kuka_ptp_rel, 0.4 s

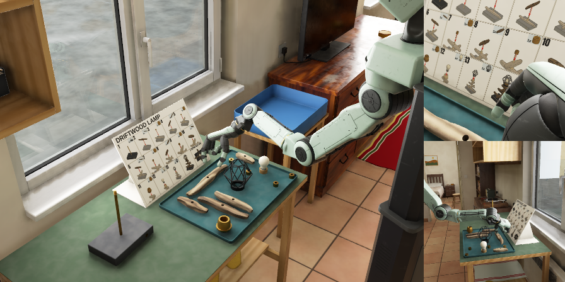R joints -1 33 62 43 -76 -25, 708 188 83, -27 42 -86, 84 54 0, 28, tips 20 23 148, 19 89 150, 8 52 90, -14 48 80. Torso joints 663. Base. Camera -687 1049 1196, 72 -45 -53, -53 -85 0

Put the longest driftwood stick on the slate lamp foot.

PTP_REL {A1 -2.96, A2 -2.36, A3 -2.03, A4 0.11, A5 5.22, A6 -0.82}
GRIP(28.3)
